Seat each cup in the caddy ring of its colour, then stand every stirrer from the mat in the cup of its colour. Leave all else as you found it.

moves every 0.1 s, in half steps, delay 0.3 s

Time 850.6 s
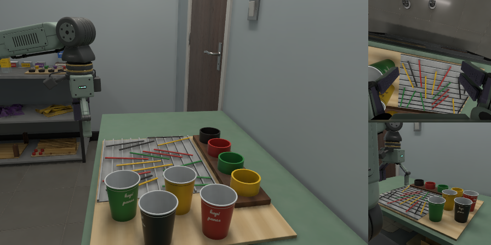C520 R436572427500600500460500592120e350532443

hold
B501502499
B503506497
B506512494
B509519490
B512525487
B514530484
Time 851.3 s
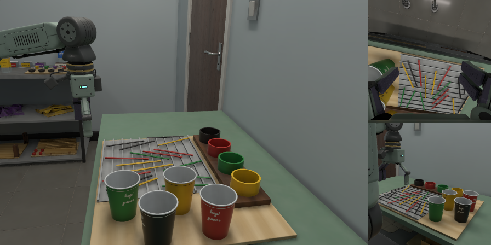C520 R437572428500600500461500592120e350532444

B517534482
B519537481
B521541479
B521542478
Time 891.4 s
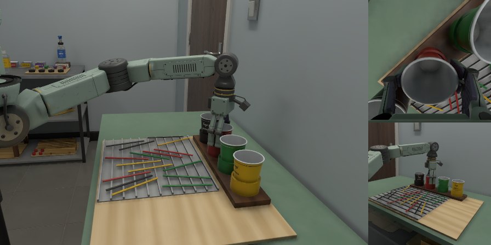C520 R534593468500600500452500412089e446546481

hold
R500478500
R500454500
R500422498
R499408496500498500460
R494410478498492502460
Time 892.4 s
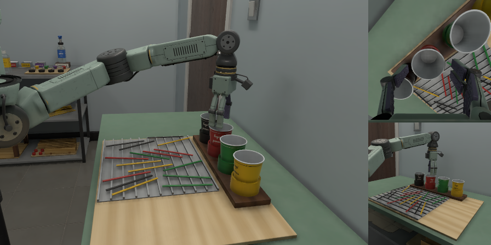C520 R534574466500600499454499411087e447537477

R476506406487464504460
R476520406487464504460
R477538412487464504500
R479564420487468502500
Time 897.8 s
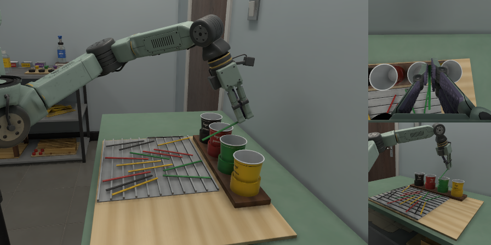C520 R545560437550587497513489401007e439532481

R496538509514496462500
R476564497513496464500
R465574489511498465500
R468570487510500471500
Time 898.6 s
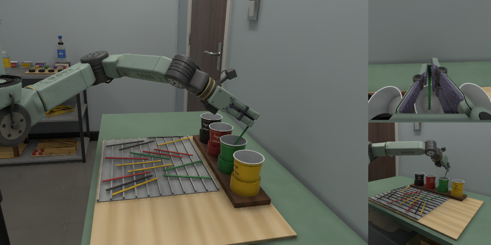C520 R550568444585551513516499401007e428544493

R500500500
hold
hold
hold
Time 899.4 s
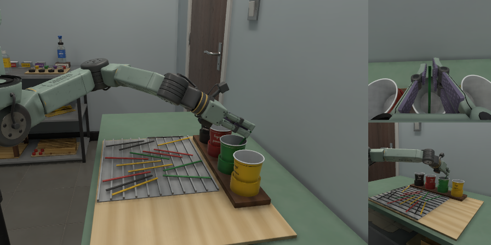C520 R548574443587547514516500401013e427549495

R457494491493504525500
R447494488491506533500
R442494484491508537500
R440494484491508537500
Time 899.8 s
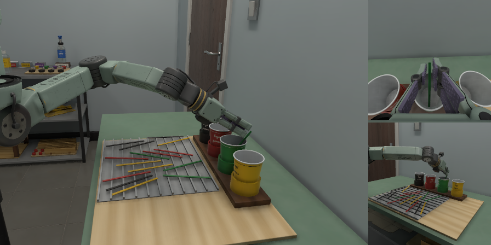C520 R544574442584553512515499401013e426547495

R444502483490510539500
R450510484490510541500
R460524484490510541500
R468534486490510539500
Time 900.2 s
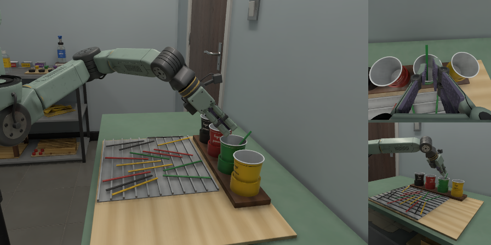C520 R532572439568573504510496401013e422540495

R476546485492510539500
R482552486492510539500
R487558483494510540500
R491560486495512538500
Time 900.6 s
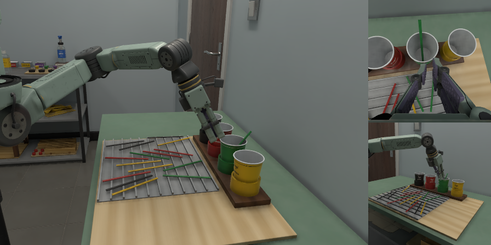C520 R524578436546589494505491401013e425539494

R491562486495512538500
R491560486495510536500
R492548488497508528500
R495532493498506518500
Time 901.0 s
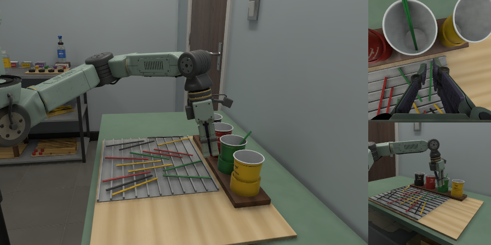C520 R522589433519597487500487401013e434543490

R497516495500504510500
hold
hold
hold
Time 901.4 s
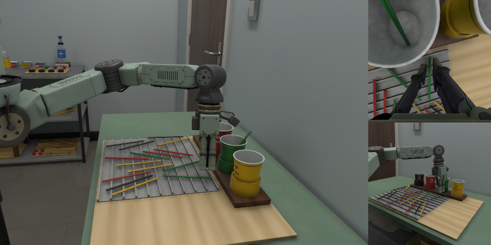C520 R520598431500599484497484401013e442548485

R500512500
R500526498
R501534496
R501530494
R501518496
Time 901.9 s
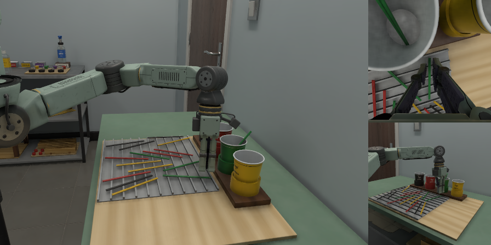C520 R520599431499599485497485401013e443548485

hold
hold
R500500500500500500495
hold
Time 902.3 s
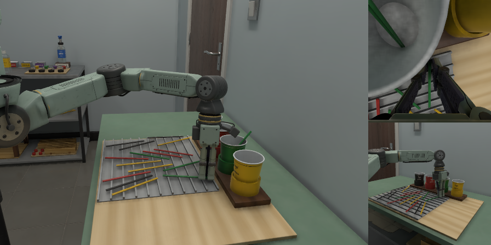C520 R520605430499599485497485401013e443551485

hold
hold
R500496500
R500482500
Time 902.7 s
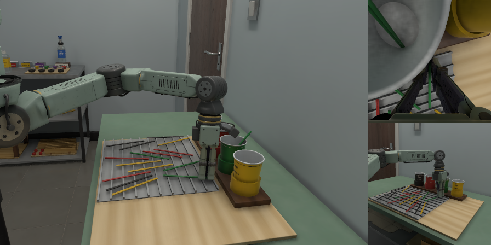C520 R520605430499599485497485401007e443551485

R500466500
R500456500
R500460500
R500474500
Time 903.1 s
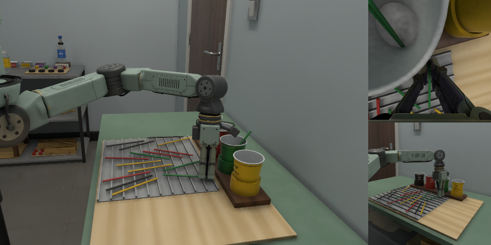C520 R520604430499599485497485401006e443551485

hold
hold
hold
R504482503499498494500
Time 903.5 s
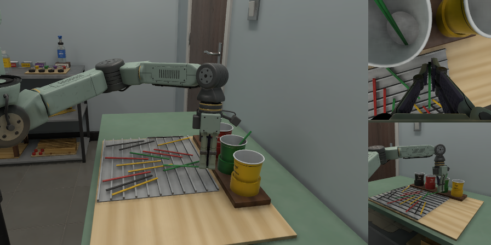C520 R520596430500599485497485401006e443547484

R507458507500496488500
R512428511502494480500
R520410512503492474500
R531408516504490468500
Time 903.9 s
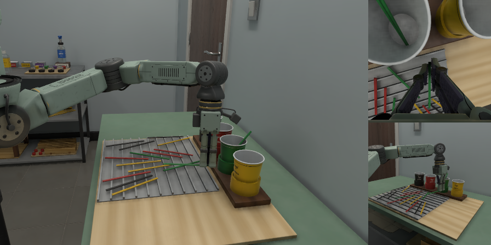C520 R521594430502599484497485401006e443546484

R543412521505490464500
R555424523505490464500
R565434523505490464500
R567446521507490465500
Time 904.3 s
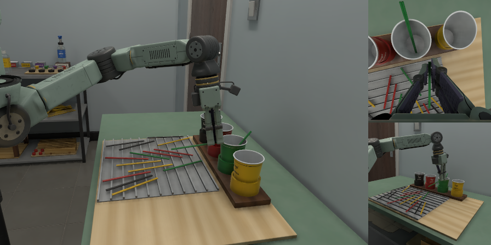C520 R526576433522597488500487401006e437538486

R565448521507490463500
R566450519507492463500
R562452518507492465500
R556462517507492463500e501514506
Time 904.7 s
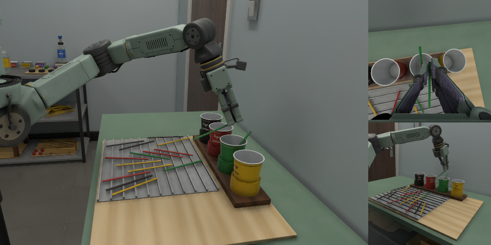C520 R539563438546588494505491401006e435533485

R544474515507492463500e501532515
R525500509507492463500e489538524
R503524505509492463500
R482550498509492463500
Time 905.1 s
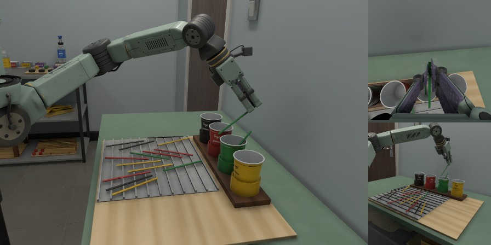C520 R551554441567574502509494401006e435532485

R468566496509492463500
R465570493509494467500e467546532
R467562491507496473500e477544524
R477552493505498483500e487538516
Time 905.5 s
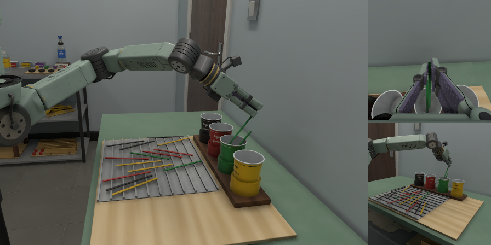C520 R551560442584554510513498401006e430539490

R487540495502498490500e496528507
R494524499e499516504
R498508500500500500507e500506502
hold
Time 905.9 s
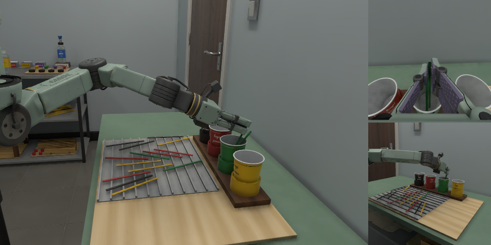C520 R545572441591538514516500401006e425549496

R502500502
hold
hold
hold
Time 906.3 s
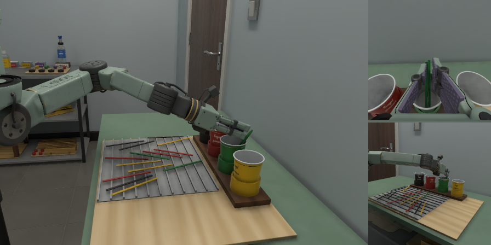C520 R544574440591538515516499401013e425551496

R490498500499498506500
R477498502497496514500
R461496502493492523500
R451498502490490531500
R445496501487490534500
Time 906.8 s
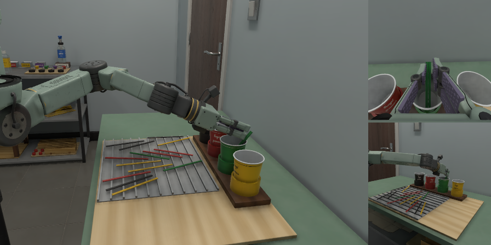C520 R544574441591539515516499401013e425550496

R444496503487490536500e485456493
R448500506487490536500e487464493
R450506506485490536500e491476496
R457514510483490535500
